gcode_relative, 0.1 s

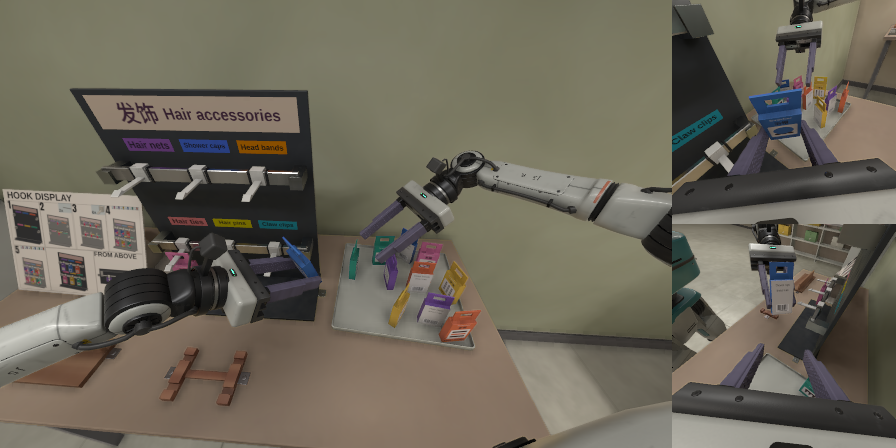R 487 -227 219, -2 80 -60, 100 2 -1, 73. L 461 -59 212, 32 -82 -47, -93 -37 0, 57. Base. Head -18 38. Camera 152 -27 577, 75 -24 -62, -31 -95 0

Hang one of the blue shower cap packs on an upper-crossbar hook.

T1 G91 G1 X7.2 Y-23.0 Z-14.4 A-6.0 B0.2 C-4.1 S72.6
T2 G91 G1 X10.0 Y25.5 Z10.0 A2.3 B1.0 C6.2 S52.7
